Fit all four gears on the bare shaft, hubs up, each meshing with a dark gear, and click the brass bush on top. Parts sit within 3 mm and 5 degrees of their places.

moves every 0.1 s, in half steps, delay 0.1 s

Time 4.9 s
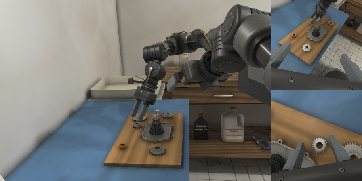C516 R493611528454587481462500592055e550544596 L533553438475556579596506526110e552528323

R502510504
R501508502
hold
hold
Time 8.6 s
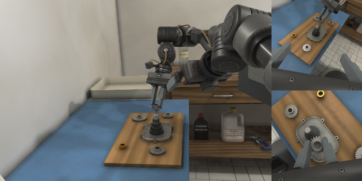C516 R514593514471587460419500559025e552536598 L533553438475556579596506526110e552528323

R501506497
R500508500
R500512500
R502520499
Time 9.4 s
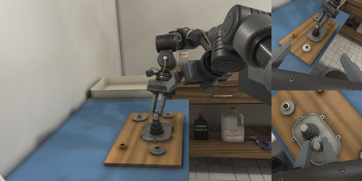C516 R514602514471587461419500559025e553540599 L533553438475556579596506526110e552528323

R500544500
R500538500
R502532499
R502526499
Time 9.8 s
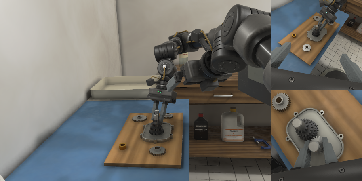C516 R514612514471587461419500559025e554544599 L533553438475556579596506526110e552528323

R500520500
R500510500
R502504499
hold
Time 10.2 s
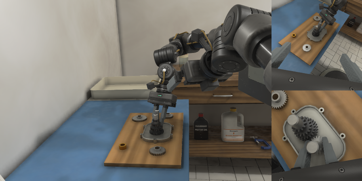C516 R514613514471587460419500559025e555545599 L533553437475556579596507526110e552528323

hold
R500504500500500500513
hold
hold
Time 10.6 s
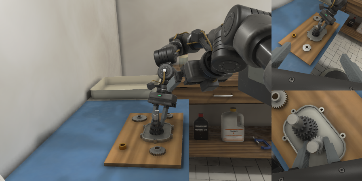C516 R514614514471587460419500559038e555546599 L533553437475556579596506526110e552528323

R499502498
R500494500
R501478502
R509468522502502499500
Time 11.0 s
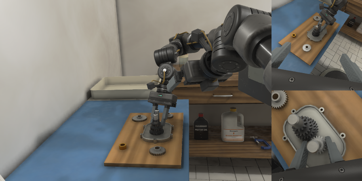C516 R514612514471587460420500559038e555545599 L533553438475556579596506526110e552528323

R523468556502506499500
R534476581504510498500
R540486594503512496500
R540494598503514496500
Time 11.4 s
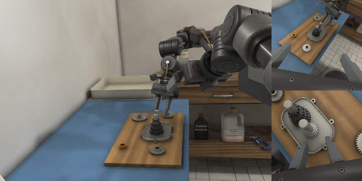C516 R520607529469588464424500564038e571536607 L533553438475556579596506526110e552528323

R539500597503512496500
R536508585503510496516
R528516569502508499500
R518520545502506499500e543484505
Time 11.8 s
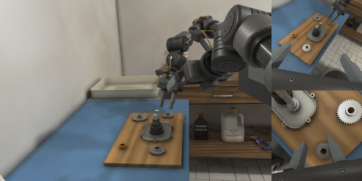C516 R528608547468589468429500570054e590526611 L533553437475556579596506526110e552528323

R508518521
R502512504
hold
hold
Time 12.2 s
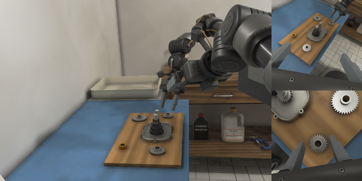C516 R529611550468590469430500571054e592526611 L533553438475556579596506526110e552528323

hold
R500510500500500500484
R500520500
R500528500
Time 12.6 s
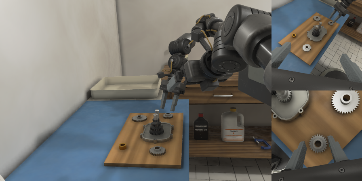C516 R529613550468590469430500571038e592526611 L533553438475556579596506526110e552528323

R500526500
R502520499
R502512499
hold
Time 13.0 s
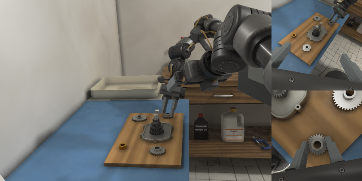C516 R529617550468590469430500571038e590527611 L533553438475556579596506526110e552528323

hold
hold
R500500500500500500462
hold
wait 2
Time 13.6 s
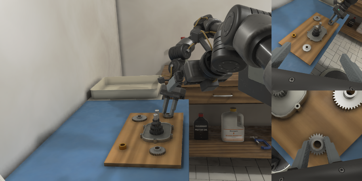C516 R529617550468590469430500571026e590527611 L533553438475556579596506526110e552528323

hold
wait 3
Re494488496
hold
R500500500e492482497
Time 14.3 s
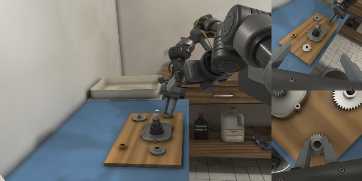C516 R529617550468590469430500571025e589526611 L533552438475556579596507526110e552528323

Re493484499
Re489486496
hold
Re489486496
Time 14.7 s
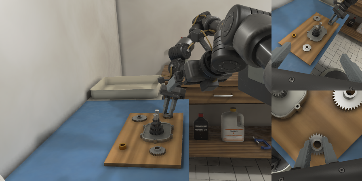C516 R529617550468590469430500571025e587523611 L533553438475556579596506526110e552529323

Re490480498
Re484478495
hold
Re489480496
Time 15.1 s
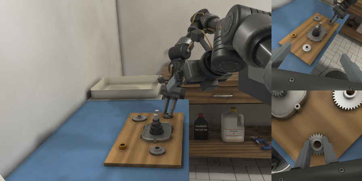C516 R529617550468590469430500571025e585519610 L533553438475556579596506526110e552528323

Re484474495
Re481470494
Re480474492
Re480474492
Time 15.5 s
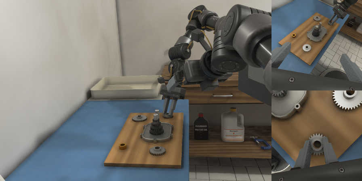C516 R529617550468590469430500571025e581514608 L533553438475556579596507526110e552528323

R498490496e482472491
R496476491
R489458474
R484442454500498500500
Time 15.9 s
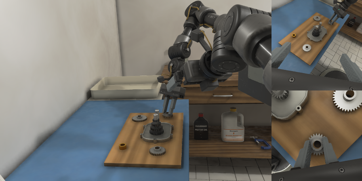C516 R528614548468590469430500571025e578509607 L533553438475556579596506526110e552528323

R477436440e473492491
R472434434500498500500e452478479
R470438430e429448460
R466438423
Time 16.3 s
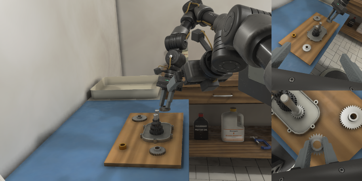C516 R523601536469590469429500570025e568503602 L533553438475556579596507526110e552528323

R466444419498498501500
R466450419498496501500
R472470429
R479496448
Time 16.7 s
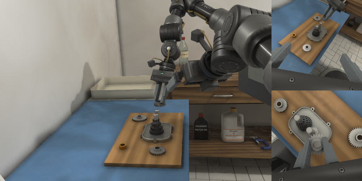C516 R516590519470590468428500569025e551487585 L533553437475556579596506526110e552528323

R487512473
R495514494
R500510500
hold
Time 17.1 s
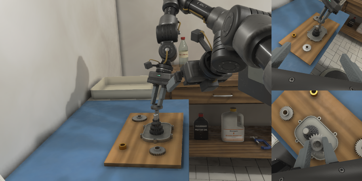C516 R514593514470590468428500569025e546488581 L533553438475556579596506526110e552528323

hold
R500498500
hold
R499502503
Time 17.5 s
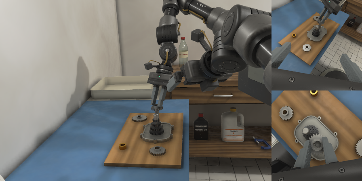C516 R514593514469590468428500569025e546488581 L533553437475556579596506526110e552528323

R501504502
R500508500
R500512500
R500520500
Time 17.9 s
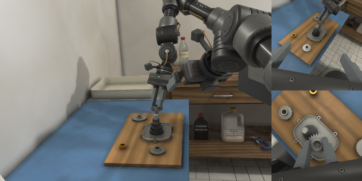C516 R514594514469590468428500569025e545489582 L533553438475556579596506526110e552528323

R500528500
R500536500
R500542500
R500542500
